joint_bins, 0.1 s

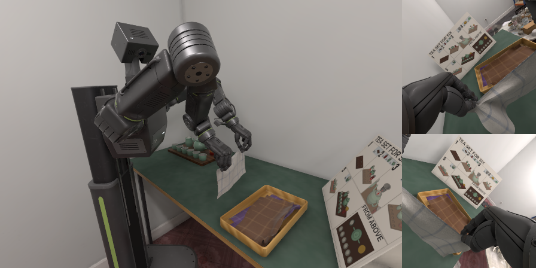R joints 125 25 -129 142 68 -81 144, 380 -122 186, 0 0 -100, 88 -48 0, 0, tips 14 32 103, 20 40 105, 4 37 102, -8 36 47, -18 35 43. L joints 119 33 -127 123 59 -43 77, 474 52 185, 0 0 -100, -87 48 0, 0, tips 11 -34 103, 21 -39 105, 3 -41 103, -9 -36 47, -18 -35 43. Torso joints 686. Base. Camera 356 -725 483, -8 96 -27, 100 6 -6

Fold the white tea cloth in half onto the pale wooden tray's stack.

130 118 127 126 138 130 140 0 128 128 128 128 128 128 128 128 128 128 128 128 128 128 128 124 128 131 122 137 133 108 0 128 128 128 128 128 128 128 128 128 128 128 128 128 128 128 128 128 128 128
